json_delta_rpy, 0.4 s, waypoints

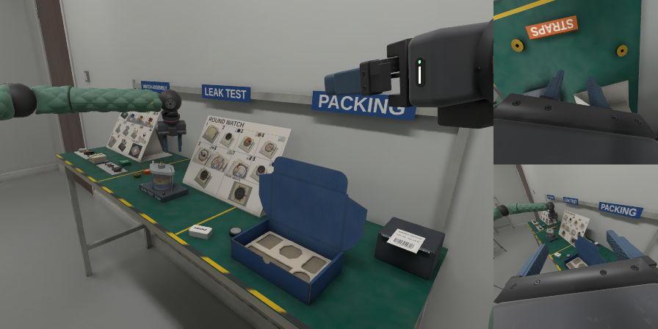R 581 -452 436, 58 81 -11, 81 -56 15, 110. L 888 467 123, 9 16 -98, 88 -47 0, 44. Base. Camera 255 -556 438, 69 65 -31, 68 -73 1

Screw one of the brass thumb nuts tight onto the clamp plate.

{"right": {"position": {"x": -0.3, "y": -0.6, "z": -0.1}, "rotation": {"roll": 0.0, "pitch": -0.1, "yaw": 0.0}}, "left": {"position": {"x": 140.9, "y": 9.4, "z": -71.7}, "rotation": {"roll": -8.8, "pitch": 4.9, "yaw": 27.6}}, "base": {"forward": 0.1, "left": -0.1, "turn_left": 0.0}}
